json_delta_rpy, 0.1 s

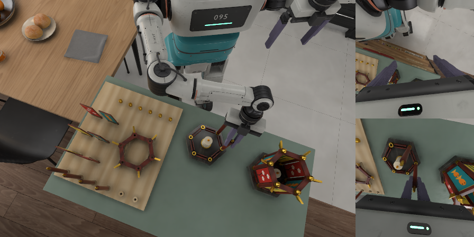R 538 11 982, 30 -17 -94, 49 87 0, 15. L 241 236 1183, 0 0 -100, 0 100 0, 128. Base. Camera 674 -260 1772, -32 10 -94, 16 99 5

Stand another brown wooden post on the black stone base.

{"right": {"position": {"x": 0.1, "y": 0.0, "z": -2.1}, "grip": 0.00}}
